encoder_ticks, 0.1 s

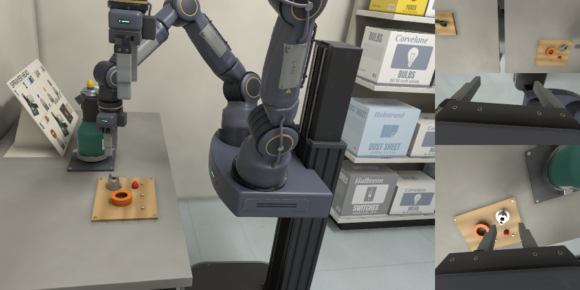R joints -27 50 -1 86 -22 55 49, 487 -1 132, 0 -1 -100, -14 -99 1, 45. L joints 6 6 -4 70 -20 100 -13, 397 392 435, 0 0 -100, 0 -100 0, 110. Torso joints 501. Base. Camera 334 1027 595, -15 -91 -39, -99 12 10
1741,2617,2037,3031,1803,2671,2600,45,2111,2118,2005,2845,1824,3184,1896,110,501,0,0,2048

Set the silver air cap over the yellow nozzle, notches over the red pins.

1723,2673,2017,3043,1810,2603,2673,45,2112,2118,2005,2845,1825,3184,1896,110,501,0,0,2048
